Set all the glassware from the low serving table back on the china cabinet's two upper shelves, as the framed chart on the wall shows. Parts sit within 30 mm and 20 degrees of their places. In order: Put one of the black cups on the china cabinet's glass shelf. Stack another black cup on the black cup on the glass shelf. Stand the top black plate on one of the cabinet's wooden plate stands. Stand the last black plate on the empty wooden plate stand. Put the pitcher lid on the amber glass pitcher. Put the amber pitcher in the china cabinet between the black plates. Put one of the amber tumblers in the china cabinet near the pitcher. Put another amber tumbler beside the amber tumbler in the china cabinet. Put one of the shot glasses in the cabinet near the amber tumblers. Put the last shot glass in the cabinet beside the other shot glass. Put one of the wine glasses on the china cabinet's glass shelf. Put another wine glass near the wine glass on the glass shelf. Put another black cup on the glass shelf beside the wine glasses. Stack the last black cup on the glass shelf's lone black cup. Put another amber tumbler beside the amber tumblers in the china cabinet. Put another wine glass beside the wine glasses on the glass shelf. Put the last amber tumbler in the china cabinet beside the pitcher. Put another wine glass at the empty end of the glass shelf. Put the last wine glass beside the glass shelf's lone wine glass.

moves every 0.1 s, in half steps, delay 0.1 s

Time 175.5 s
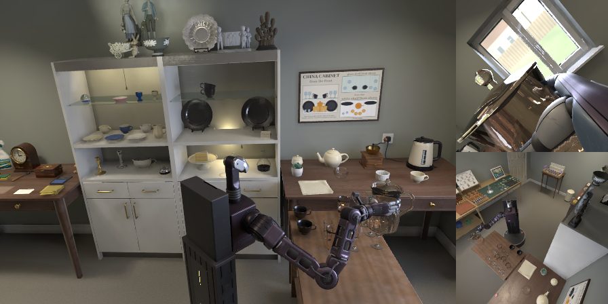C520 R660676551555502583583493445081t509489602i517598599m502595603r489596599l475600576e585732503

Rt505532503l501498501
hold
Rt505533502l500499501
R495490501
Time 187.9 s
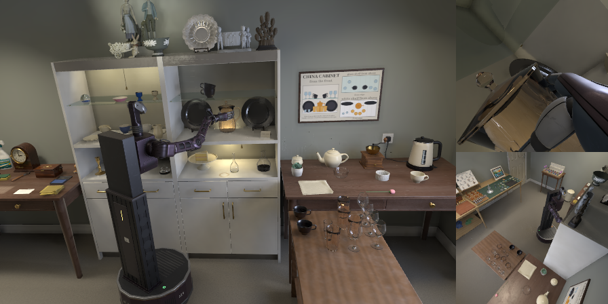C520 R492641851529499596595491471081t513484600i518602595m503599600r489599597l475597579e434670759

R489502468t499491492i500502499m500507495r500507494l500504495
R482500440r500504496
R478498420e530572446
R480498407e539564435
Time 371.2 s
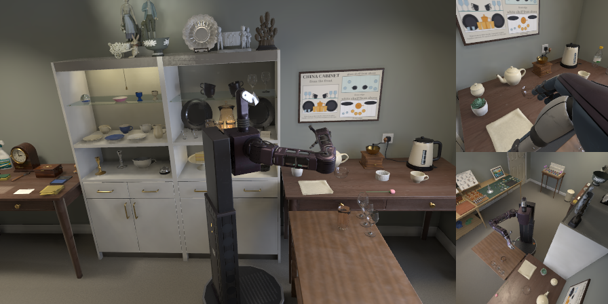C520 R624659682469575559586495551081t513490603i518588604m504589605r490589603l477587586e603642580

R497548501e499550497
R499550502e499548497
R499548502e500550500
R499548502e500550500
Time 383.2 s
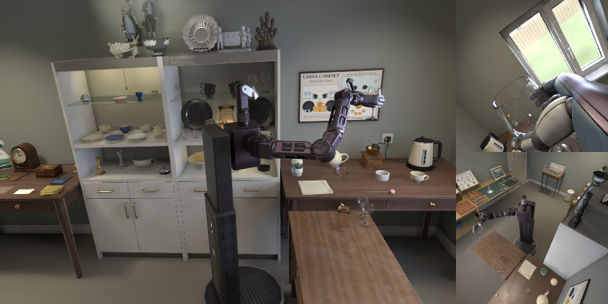C520 R670579620554526580583500444056t512507605i518578607m503574605r490574602l477575592e597621568

R496476502e495474492
Re498490496
hold
hold
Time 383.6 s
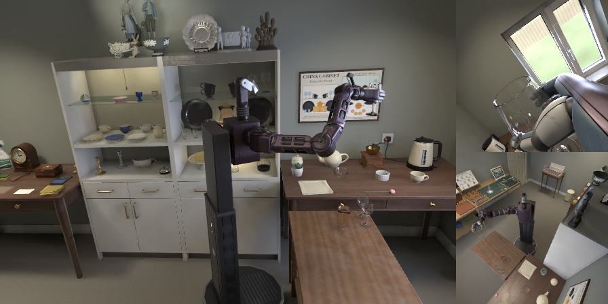C520 R670574620554526580583500444056t513507605i516578607m503574605r490574602l477575592e596616567

hold
hold
hold
B498504503
Rt501530494i500488501m501485498 B494511507
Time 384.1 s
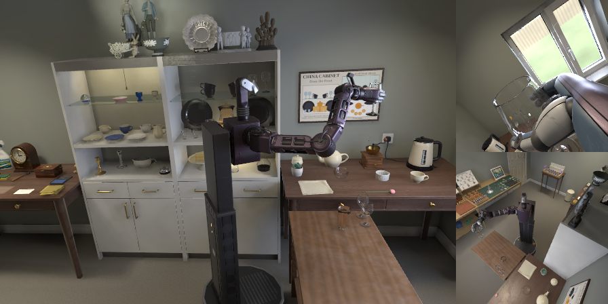C520 R670574620554526580583500444056t513507605i516578607m503574605r490574602l477575592e596616568

B489519513
B484527519
B480534524
B476541528
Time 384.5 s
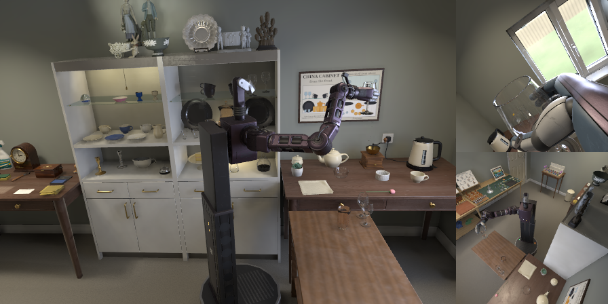C520 R665575631551526582585501447056t513508605i517578607m503575605r490574602l477575592e593616577

B472546532
B469551536
B467555538
B465558540
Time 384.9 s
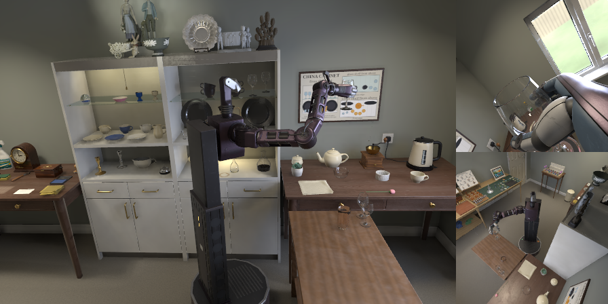C520 R649575661543526587590500456056t513508605i517578607m503575605r490574602l477575592e582616600

B463559542
R497498498 B462560543
Rt500530494 B463560542
B464559541
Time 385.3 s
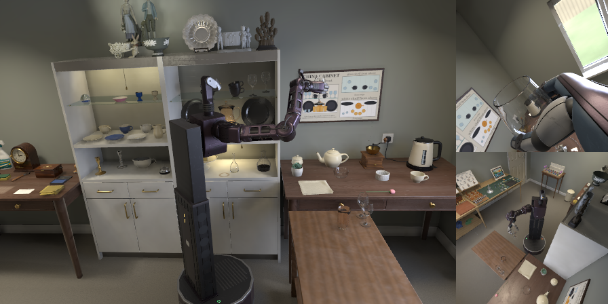C520 R622574698532526591594500467056t513508605i517578607m503575605r490574602l477575592e564616629

B465558540
B467554538
B470550535
B473544531
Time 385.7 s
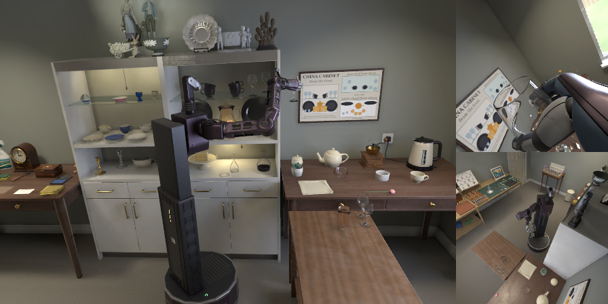C520 R593574730521526594598500478056t511508605i517578607m503575606r490574602l477575592e543616654

B477539527
Rt503530494i500489501 B481531523
B486524518
B490518512
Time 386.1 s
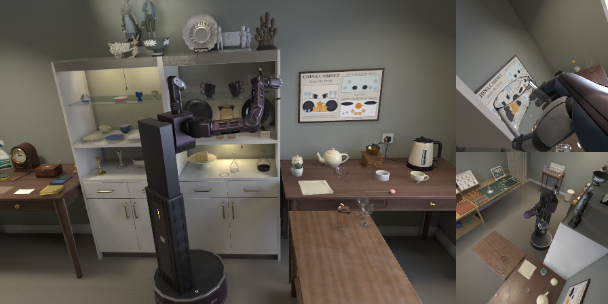C520 R570574750513526596599500486056t511508605i517578607m503575606r490574602l477575592e527616670

B495510506
hold
hold
Rt504530494
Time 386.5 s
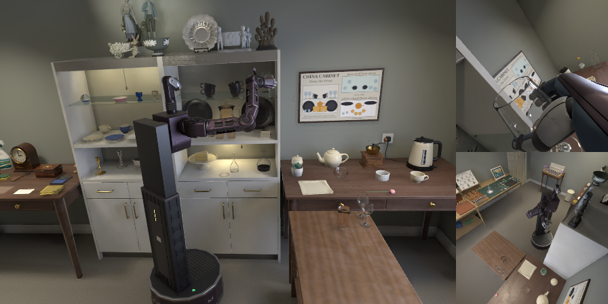C520 R563574755511526596599500489056t511508605i518578607m504575606r490574602l477575592e523616675

hold
hold
R492496525
R498498547
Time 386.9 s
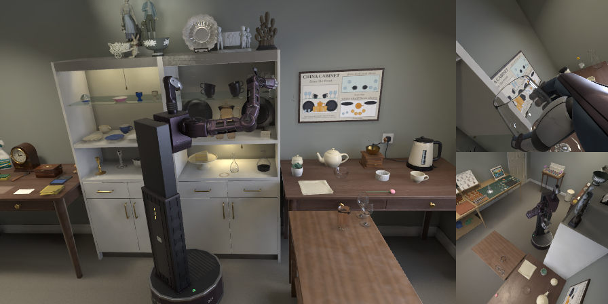C520 R564574755511526596599500489056t512508605i518579607m504575606r490574602l477575592e523616675

R500500579499500502500
R498500601
R495500618499500502500
R497500624
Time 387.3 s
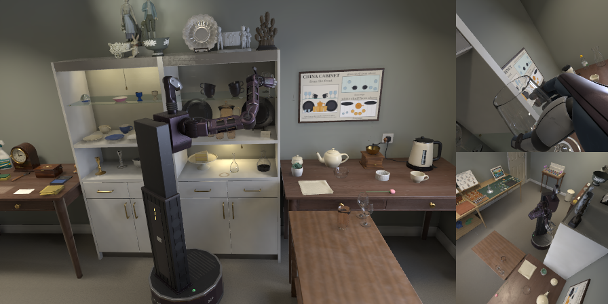C520 R565575769510527596599501489056t512508605i518579607m504575606r490574602l477575592e523614687

R497500624499502502500
R497500619
R495502606
R497508589500500500500
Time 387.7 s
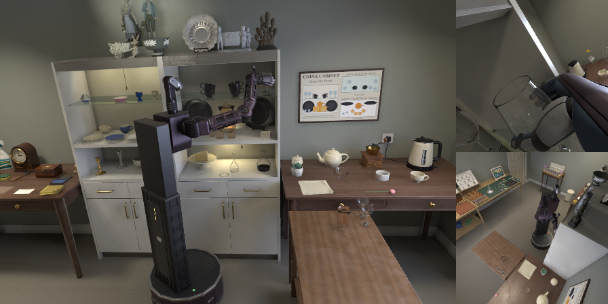C520 R565575793510528596599503489056t512508605i518579607m504575606r490574602l477575592e519609708

R497516552
R497522521e497504510
R499518502
hold
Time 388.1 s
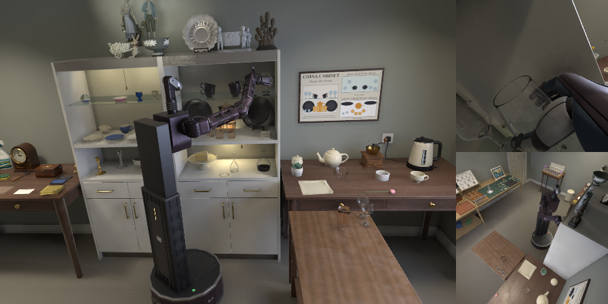C520 R565578806510528596599503489056t513508605i518579607m504575606r490574602l477575592e514608717

R496500500
hold
hold
Rt501515499i499494501m500492499
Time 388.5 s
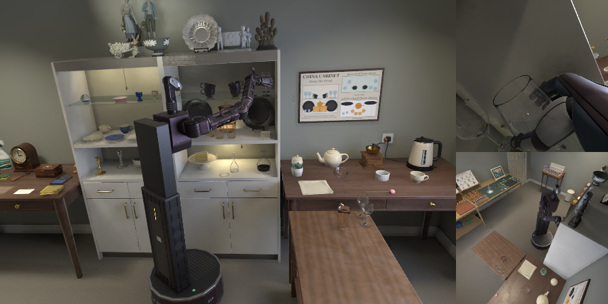C520 R565579805510528596599503489056t513508605i518579607m504575606r490574602l477575592e514608717

R497496498t501500500i499500500m500499500
Rt500498500i500502500m500502500r500502500l500502499
Rt500496500i500504500m500504500r500505500l500504498
Rt500487500i500510497m500511500r500511500l500509496
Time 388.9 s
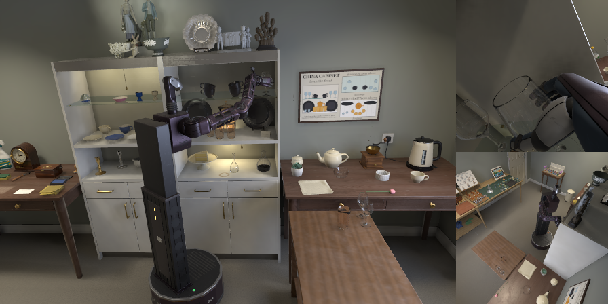C520 R565579805510528596599503489060t513505605i518580606m504576606r490574602l477576592e514608717

R495498497t500483498i500514494m500513500r500510500
R493492477i500514493m500508499r500508500
R491488453t500496499i500507497r500505500l499506497
R489482424t500501500i500499500
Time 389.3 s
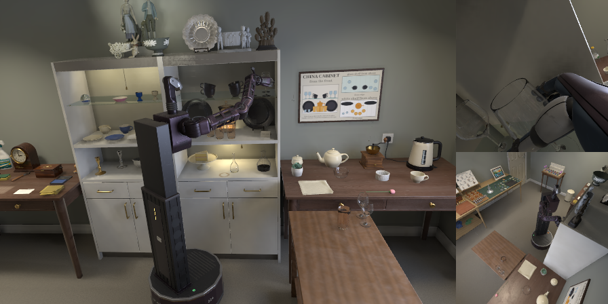C520 R565579804510528596599503489081t513490603i518591603m504588606r490585602l477582589e515608716

R487482404i500494502
R484486386
R482492378
R482496380e517514392
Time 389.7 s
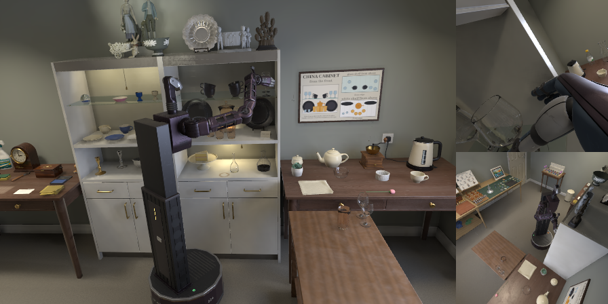C520 R563576786511527596599503488081t513491603i517585606m504588605r490588602l476586587e521612701

R484498393e508500391
R486498417e501496408
R488498442e499500443
R492498470e499502474
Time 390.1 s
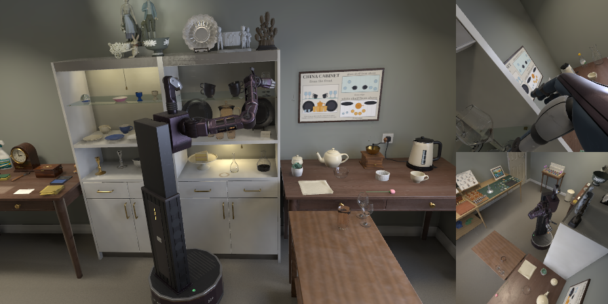C520 R561576765511527596599503488081t513491603i517584606m504588605r490588602l476586587e523613681

Re499500486
hold
hold
hold
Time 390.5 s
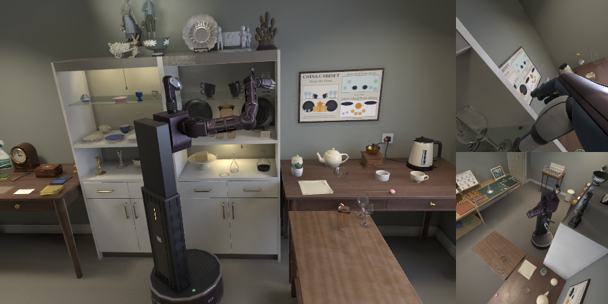C520 R560575761510528596599503489081t513491603i517584606m504588605r490588602l476586587e523613677

B501498499
B506493495
B512486490
B518479485
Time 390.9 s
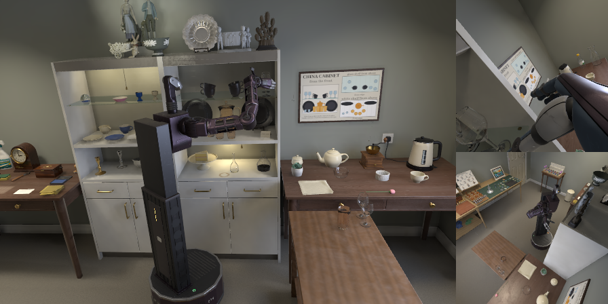C520 R561575760511528595599502488081t513491603i517584606m504588605r490588602l476586587e524613676

B524472481
B529465476
B533459472
B537455469
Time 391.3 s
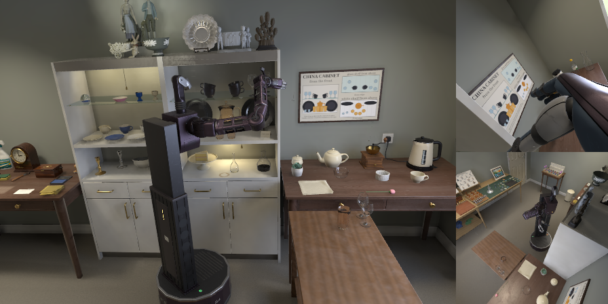C520 R580575750516528595598503483081t513491603i517584606m504588605r490588602l476586587e537613668

B541450466
B542447464
B543446463
B544445463
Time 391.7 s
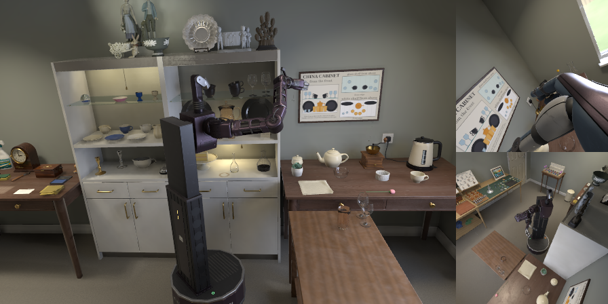C520 R611576729525528593596503473081t513491603i517584606m504588605r490588602l476586587e560613652

B544446463
B543447464
B541450465
R495498501 B538453468
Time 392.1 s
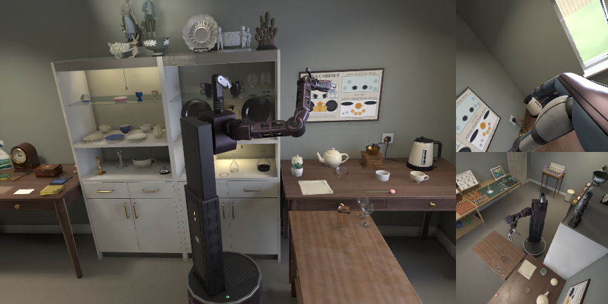C520 R642576702535528589593503463081t513491603i517584606m504588605r490588602l476586587e583613631

B534458472
B530464475
B525470479
B520476483
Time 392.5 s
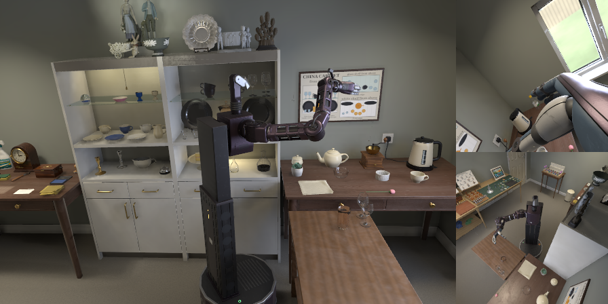C520 R665576678543528586589503455081t513491603i517585606m504588605r490588602l476586587e600613613

B513484489
B507492494
hold
hold
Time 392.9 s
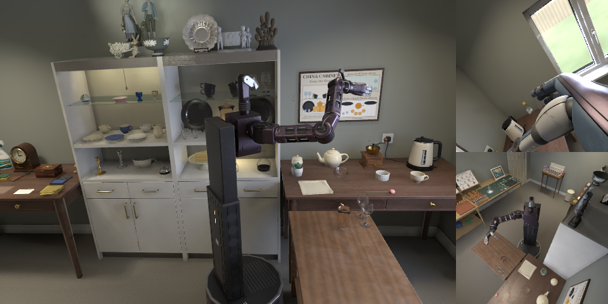C520 R674576667546528584587503452081t513491603i517585606m504588605r490588602l476586587e606613605

hold
hold
hold
hold
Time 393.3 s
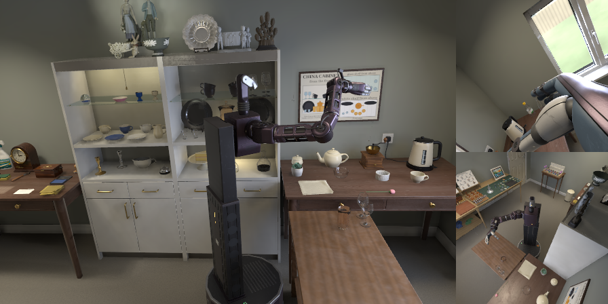C520 R673575668546528584587503452081t513491603i517585606m504588605r490588602l476586587e606613605

hold
hold
hold
hold
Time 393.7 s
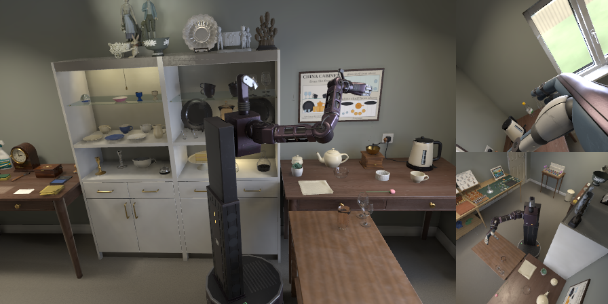C520 R673576668546528584587503451081t513491603i517585605m504588605r490588602l476586587e606613605

hold
R499520518496492500500i500502499
R501544538492484498500t500499500i500503499m500501500r500501500l500501499
R506576557488474497500
R509600563488468497500t500498500i500504499m500502501r500501500
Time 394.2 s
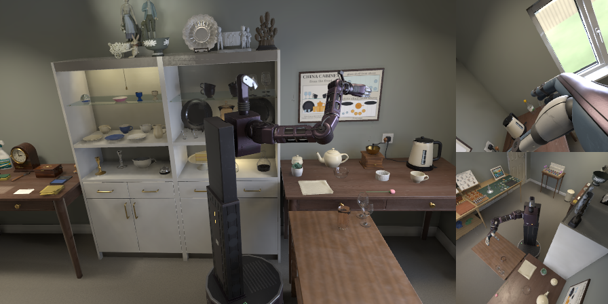C520 R673580671542530586590501456081t513491604i517585606m504588605r490589602l476586587e607615605

R509624556490466497500m500501500r500501500
R509638540493468496500i500502499m500501500l500504498e488562481
R508644518496476495500t500499500r500501500e480560472
R507646500499482497500i500502499m500502499r500501499
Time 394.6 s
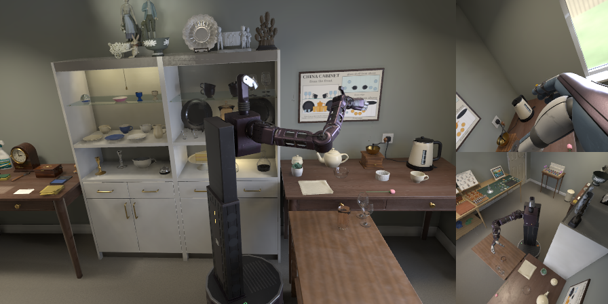C520 R675603682523535591597497477081t513489603i517589604m504589605r489590602l477585587e606627604

R503646483500490500500r500501499
R499644469t500498499r500501499l500501499
R495642458
R490638450497504501500r500501500
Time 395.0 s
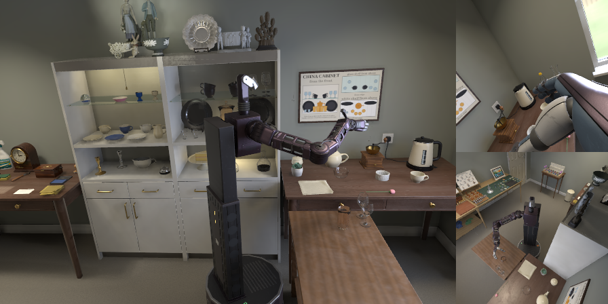C520 R676633679516535592599496485081t513489603i518591603m504591604r489591601l477589585e600638598

R483636441495508501500l499503498
R478634438494510503500l499503498
R472628433492512505500
R467624430491514507500
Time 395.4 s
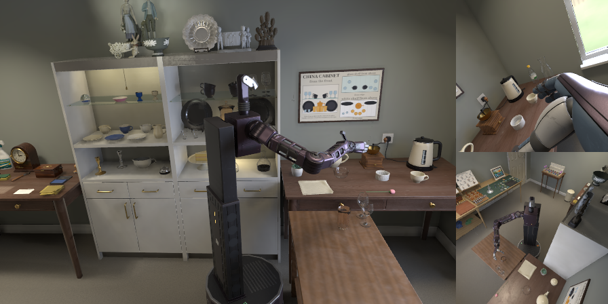C520 R674660668519538590598496481081t513487602i518591603m504591604r489592601l477588586e591647590

R460620426490514506500
R452618423487514506500
R446614422485516505500
R441612419484516507500
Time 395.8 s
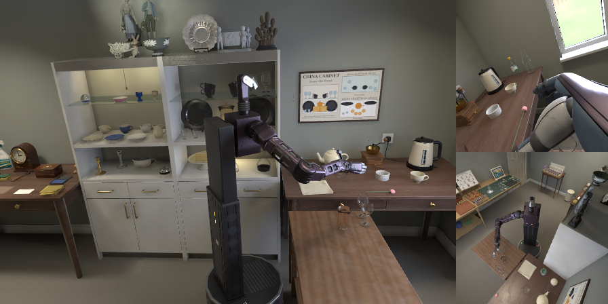C520 R667684653526545586596498472081t513487602i518591603m504591604r489592601l477588586e579655584

R435606418483516509500
R432602418483514509500
R434604426483514509500
R442610440484512507500
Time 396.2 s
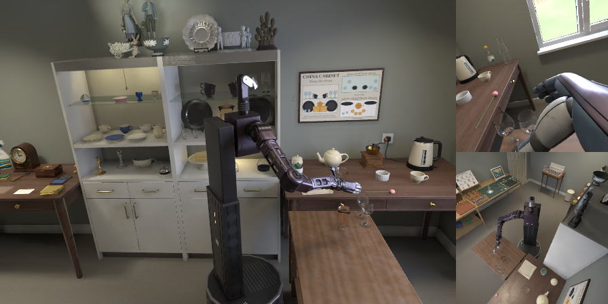C520 R655706636532555577593499462081t513487602i518591603m504591604r489592601l477588586e563663580

R465614468489510507500
R486612496492506505500
R503592515
R505566519
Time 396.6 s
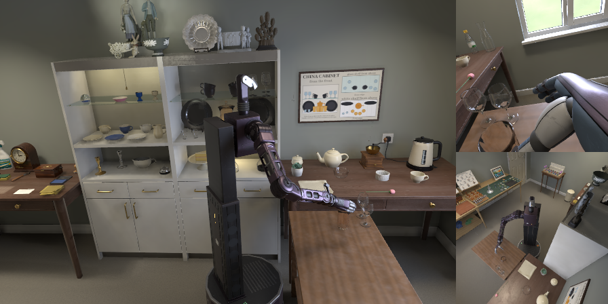C520 R648728627534562570590500457081t513487602i518591603m504591604r489592601l477588585e555673586

R504534514
hold
hold
hold
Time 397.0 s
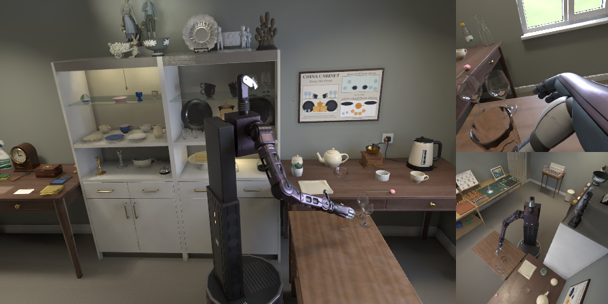C520 R648737630534563570590500456081t513487602i518591603m504591604r489592601l477589585e557678592

hold
hold
R501500503
hold
R501498503
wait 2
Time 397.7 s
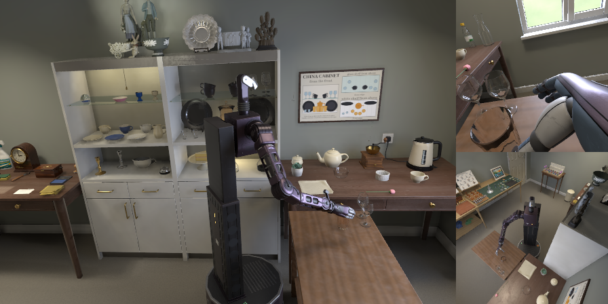C520 R648737630534563570590500456081t513487602i518591603m504591604r489592601l477589585e557678592

hold
R508516521504500498500
R518532541506500497500
R525544556508500498500
R526544559506500497500
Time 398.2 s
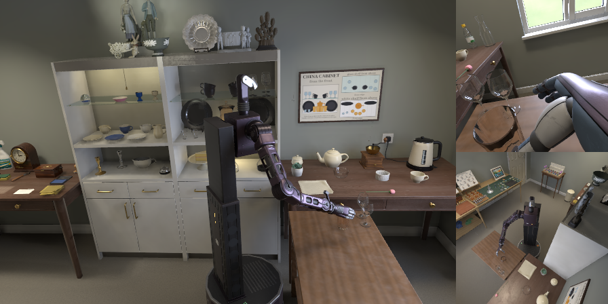C520 R650740633535561571590500456081t513487602i518591603m504591604r489592601l477589585e559681596

R525542556
R522536550504500498500t500505502i500496502m500496501r500494501l500496503
R518528541
R513524533m500496501
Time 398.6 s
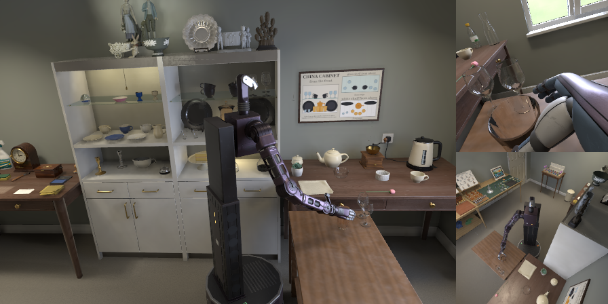C520 R655748644536557574590500456081t513488602i518590604m504591604r489591602l477588585e566686609

R507514520t500503501i500497501m500494500r500495500
R501506510i500495500r500495500
Rt500498499i501500500m500495500r500495500
Ri500502499m500494500r500495500l500504498
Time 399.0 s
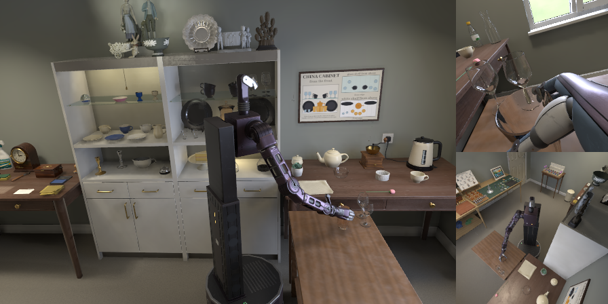C520 R657752648536557574590500456081t513492604i517585605m504584605r489583602l477585587e569687615

Rm500494500r500495500
R499498502i500501500m500495500r500495500
Rm500495500r500495500
Rt500505501i500497501m500499500r500498500
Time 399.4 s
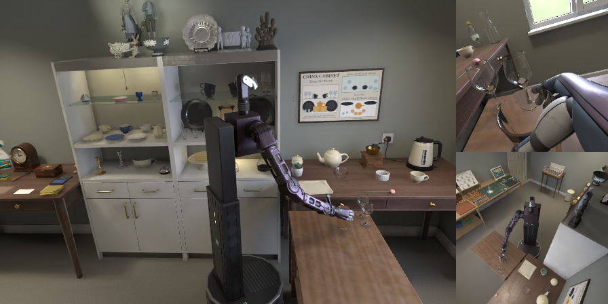C520 R657752649536557574590500456081t513490603i518587605m504578605r490577602l477588585e569688615

Rt500519503i500489502m500497500l500499501
Rt501533503i499483503m500494500
Rt501539499i499481502m500490499r500499500l500498501
Rm500488499r500492500
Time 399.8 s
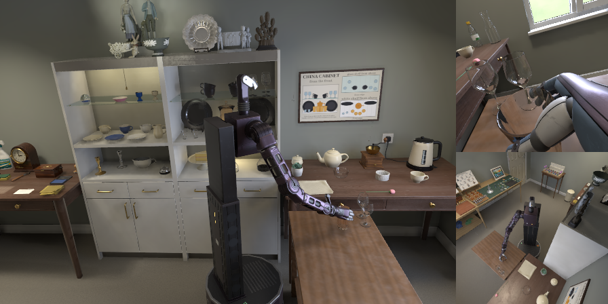C520 R657752649536557574590500456068t513498605i517581606m504577605r490576602l477588586e569688615

Rt500533497i500482500m500486498
Rl500502499
Rr501492500
R499486502i501487501
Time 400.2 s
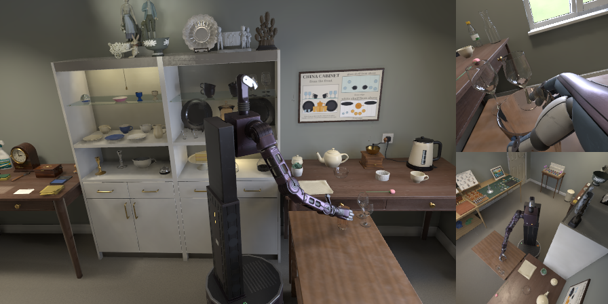C520 R657752648536557574590500456064t514501605i517577606m503576605r489575602l477588586e569688615

R499460502l500499501
R500430500
R500400500
R497384501500500500500e478470431
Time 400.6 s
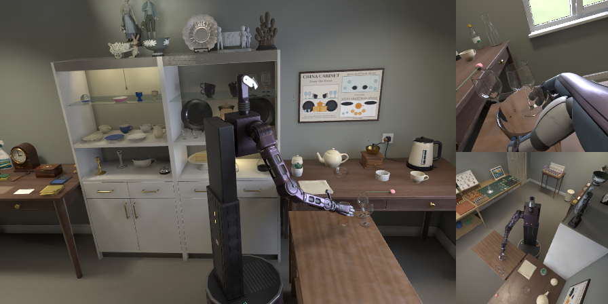C520 R657743648536557574590500456064t514501605i517577606m503576605r490575602l477587586e566687610

R496376502498500499500e489462431
R497376505e501456436
R498374508t499532498r500492500
R489378523500490500500
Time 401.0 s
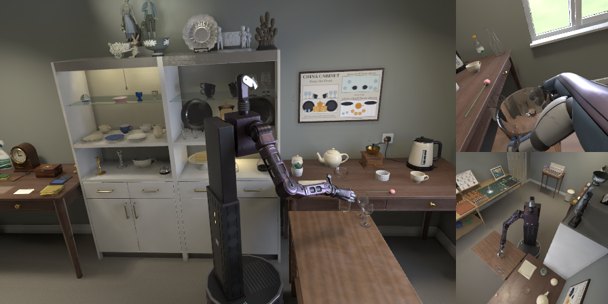C520 R657719648536558573590500455064t514501605i517577606m504576605r490575602l477587586e563680597

R473386549502476501500
R459398573500462500500
R452410593501454498500
R450414605501448498500
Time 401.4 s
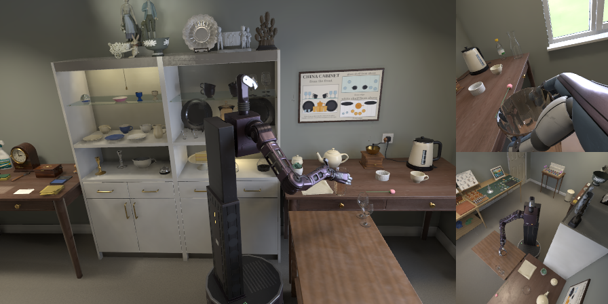C520 R651697659523558578596500471064t513500605i517577606m503576605r489575602l477587586e568669587

R452416609502446501500
R454416610502448501500
R455416608500448500500
R450414605500450500500
